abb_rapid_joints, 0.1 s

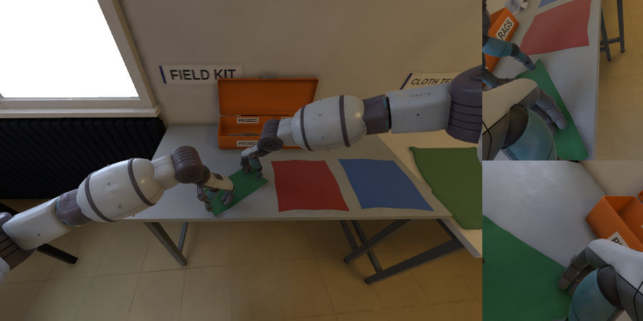R joints 118 32 -122 99 73 -40 40, 709 -53 849, -18 -13 -97, 78 58 -23, 50, tips 21 23 153, 30 94 154, 6 93 154. L joints 69 47 -64 121 57 -73 11, 553 90 849, -14 18 -97, -57 79 23, 50, tips 21 -23 153, 29 -93 155, 5 -93 154. Torso joints 481. Base. Head 0 45. Camera 195 0 1447, 71 0 -71, 0 -100 0
T_ROB_R: MoveAbsJ [118.1,32.4,-121.9,99.0,73.1,-40.5,39.7], vmax, fine, tool0;
T_ROB_R: g_MoveTo 50.1;
T_ROB_R: Set_thumb [20.9,23.1,153.2];
T_ROB_R: Set_index [29.9,93.8,154.5];
T_ROB_R: Set_middle [5.8,93.5,154.4];
T_ROB_L: MoveAbsJ [68.9,47.1,-64.2,120.8,56.8,-73.5,11.4], vmax, fine, tool0;
T_ROB_L: g_MoveTo 50.1;
T_ROB_L: Set_thumb [21.0,-22.6,153.2];
T_ROB_L: Set_index [29.4,-93.4,154.7];
T_ROB_L: Set_middle [5.3,-92.8,154.3];
Set_torso [481.4];
Set_base [0.0,0.0,0.0];
Set_head [0.1,45.1];

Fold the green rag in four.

T_ROB_R: MoveAbsJ [117.8,31.7,-121.6,97.3,77.3,-39.0,30.5], vmax, fine, tool0;
T_ROB_R: g_MoveTo 51.8;
T_ROB_R: Set_thumb [21.2,23.4,153.2];
T_ROB_R: Set_index [30.2,95.9,154.8];
T_ROB_R: Set_middle [5.8,94.2,154.6];
T_ROB_L: MoveAbsJ [67.7,45.9,-64.2,122.7,52.2,-75.7,19.4], vmax, fine, tool0;
T_ROB_L: g_MoveTo 51.6;
T_ROB_L: Set_thumb [21.1,-22.4,153.2];
T_ROB_L: Set_index [30.0,-96.6,155.6];
T_ROB_L: Set_middle [5.3,-92.7,154.3];
Set_base [-0.1,0.0,0.0];
